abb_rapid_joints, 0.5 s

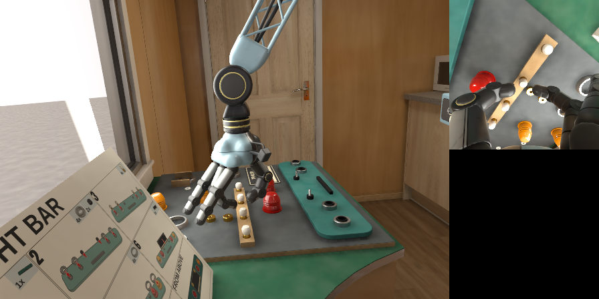R joints -21 42 -7 105 9 32 -35, 687 180 63, 0 1 -100, 72 69 1, 30, tips 0 -28 158, 30 125 157, 0 25 160, -30 125 157. Torso joints 592. Base. Camera 550 847 381, 24 -94 -26, -97 -22 -9
MoveAbsJ [-21.0,42.3,-6.7,105.4,8.9,32.5,-35.2], vmax, fine, tool0;
g_MoveTo 30.0;
Set_thumb [0.0,-28.2,157.8];
Set_index [30.3,124.7,156.8];
Set_middle [0.0,25.2,160.3];
Set_ring [-30.3,125.0,156.7];
Set_torso [591.8];
Set_base [0.0,0.0,0.0];

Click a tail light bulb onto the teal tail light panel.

MoveAbsJ [-20.3,44.7,-5.9,105.2,8.9,30.2,-35.9], vmax, fine, tool0;
g_MoveTo 20.1;
Set_thumb [0.0,-23.2,157.8];
Set_index [30.3,124.7,156.7];
Set_middle [0.0,20.2,160.3];
Set_ring [-30.3,125.1,157.0];
Set_base [0.1,0.0,0.0];
